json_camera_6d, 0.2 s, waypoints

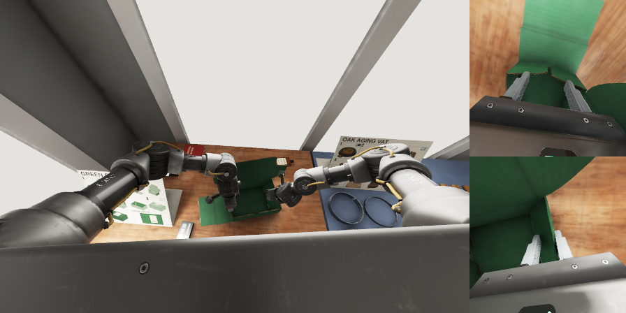R 194 184 817, -6 19 98, 98 -15 9, 29. L -26 217 771, 0 54 84, -19 -83 53, 70. Base. Camera 849, 0 -54 -84
{"right": {"position": [0.194, 0.184, 0.817], "rotation": [-0.166, -0.970, 0.176, 0.984, -0.152, 0.092], "gripper": 0.029}, "left": {"position": [-0.026, 0.217, 0.771], "rotation": [-0.982, 0.159, -0.099, -0.187, -0.826, 0.531], "gripper": 0.070}, "base": [0.000, 0.000, 0.000]}

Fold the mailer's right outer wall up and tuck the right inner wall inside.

{"right": {"position": [0.198, 0.190, 0.826], "rotation": [-0.167, -0.969, 0.181, 0.984, -0.151, 0.095], "gripper": 0.020}, "left": {"position": [-0.027, 0.221, 0.776], "rotation": [-0.982, 0.158, -0.102, -0.188, -0.825, 0.532], "gripper": 0.070}, "base": [0.000, 0.000, 0.000]}
